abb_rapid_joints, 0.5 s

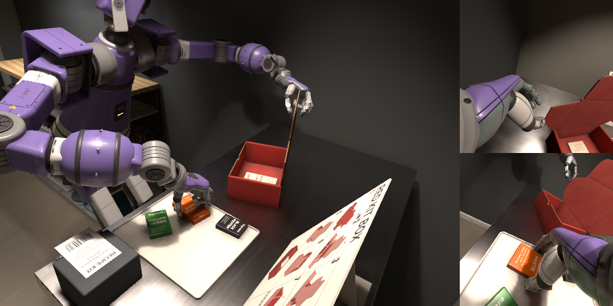R joints 94 63 -86 105 99 -48 -36, 466 -183 18, 0 0 -100, 36 93 0, 59, tips 15 10 124, 24 86 125, 6 81 125, -10 40 66. L joints 97 70 -74 95 95 -32 51, 603 263 183, 21 -74 -64, -96 -27 0, 26, tips 15 -27 124, 24 -67 125, 6 -67 125, -10 -40 66. Torso joints 456. Base. Camera 818 -703 558, -37 78 -50, 89 46 5
T_ROB_R: MoveAbsJ [94.3,63.0,-86.1,105.2,99.4,-47.5,-36.1], vmax, fine, tool0;
T_ROB_R: g_MoveTo 58.6;
T_ROB_R: Set_thumb [15.3,9.8,124.3];
T_ROB_R: Set_index [23.8,86.1,125.3];
T_ROB_R: Set_middle [6.2,80.8,125.1];
T_ROB_R: Set_ring [-9.9,40.3,66.5];
T_ROB_L: MoveAbsJ [96.8,70.5,-73.8,95.0,94.8,-32.4,51.5], vmax, fine, tool0;
T_ROB_L: g_MoveTo 25.6;
T_ROB_L: Set_thumb [15.1,-26.6,124.0];
T_ROB_L: Set_index [23.6,-67.0,125.4];
T_ROB_L: Set_middle [6.3,-67.4,125.3];
T_ROB_L: Set_ring [-10.0,-39.8,65.9];
Set_torso [455.7];
Set_base [0.0,0.0,0.0];

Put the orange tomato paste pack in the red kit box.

T_ROB_R: MoveAbsJ [94.9,63.3,-85.6,105.7,99.7,-48.4,-35.6], vmax, fine, tool0;
T_ROB_R: g_MoveTo 38.8;
T_ROB_R: Set_thumb [16.2,25.3,123.3];
T_ROB_R: Set_index [23.2,76.5,125.3];
T_ROB_R: Set_middle [6.2,72.7,124.0];
T_ROB_R: Set_ring [-9.9,40.3,61.6];
T_ROB_L: Set_thumb [14.9,-26.4,124.0];
T_ROB_L: Set_middle [6.3,-67.1,125.0];
Set_base [0.0,-0.1,0.0];
